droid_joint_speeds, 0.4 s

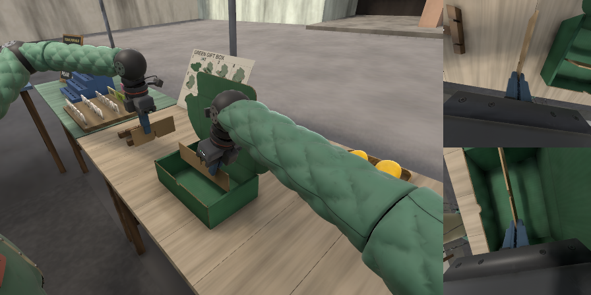R joints 102 46 -93 124 105 -69 -13, 615 -51 106, 0 37 -93, 100 -1 0, 2. L joints 118 60 -104 130 107 -89 68, 568 241 138, 0 0 -100, 0 -100 0, 2. Torso joints 461. Base. Camera 298 -484 513, 53 66 -53, 76 -65 -5

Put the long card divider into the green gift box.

[-0.14, 0.00, -0.08, 0.03, -0.18, 0.10, 0.01, 1.00, 0.00, 0.00, 0.00, 0.00, 0.00, 0.00, 0.00, 1.00, 0.000, 0.000, 0.000, 0.000]
